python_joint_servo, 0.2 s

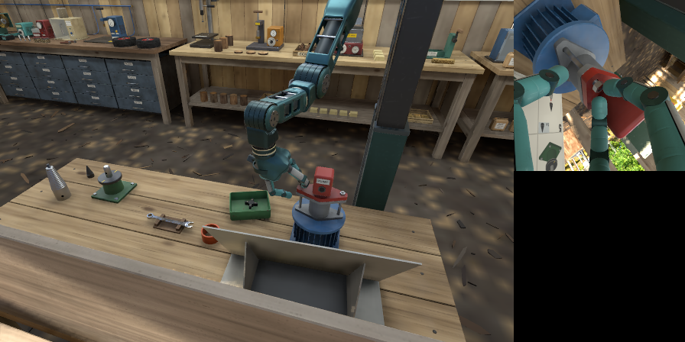R joints -76 38 57 3 -98 -140, 113 423 213, -57 -41 -71, -58 -42 70, 33, tips 0 -46 153, 12 7 152, -12 7 153. Torso joints 833. Base. Camera 3 1066 692, 29 -78 -56, -94 -34 -1
arm.servo_j([-1.322, 0.667, 0.987, 0.052, -1.711, -2.438])
arm.gripper.move(0.033)
arm.move_thumb(0.000, -0.046, 0.153)
arm.move_index(0.012, 0.007, 0.152)
arm.move_middle(-0.012, 0.007, 0.153)
torso.move(0.833)
base.move(0.000, 0.000, 0.000)

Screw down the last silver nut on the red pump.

arm.servo_j([-1.377, 0.739, 0.833, 0.030, -1.630, -2.675])
arm.move_thumb(0.000, -0.045, 0.152)
arm.move_index(0.013, 0.007, 0.152)
arm.move_middle(-0.012, 0.008, 0.153)
